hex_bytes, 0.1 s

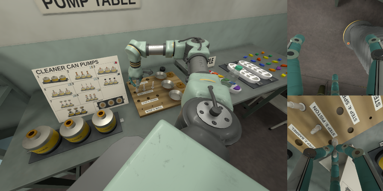R -45 474 519, 0 100 0, -69 0 -72, 7, tips 0 -12 146, 10 5 147, -10 6 147. L -457 379 -197, 0 100 0, 35 0 94, 142, tips 0 82 147, 71 -41 147, -71 -41 147. Base. Head -50 48. Camera 568, 0 74 67, 100 0 0

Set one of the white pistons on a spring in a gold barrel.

8218F3770800800800FFF800800800800800800800800800800800800800800800000800800800800800800800800800800800800800800
